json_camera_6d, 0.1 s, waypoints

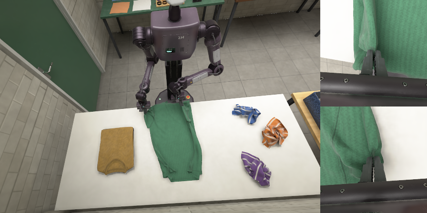R -127 47 1322, 9 60 79, -100 6 6, 3. L 182 -17 1264, 38 60 70, -92 20 33, 4. Base. Camera 2014, -9 -45 -89
{"right": {"position": [-0.127, 0.047, 1.322], "rotation": [0.013, 0.796, -0.605, -0.996, 0.064, 0.063], "gripper": 0.003}, "left": {"position": [0.182, -0.017, 1.264], "rotation": [-0.055, 0.772, -0.634, -0.922, 0.204, 0.329], "gripper": 0.004}, "base": [0.000, 0.000, 0.000]}

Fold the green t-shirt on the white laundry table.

{"right": {"position": [-0.127, 0.046, 1.323], "rotation": [0.011, 0.797, -0.604, -0.996, 0.063, 0.066], "gripper": 0.002}, "left": {"position": [0.167, 0.003, 1.300], "rotation": [-0.050, 0.803, -0.594, -0.898, 0.225, 0.379], "gripper": 0.002}, "base": [0.001, 0.000, 0.000]}
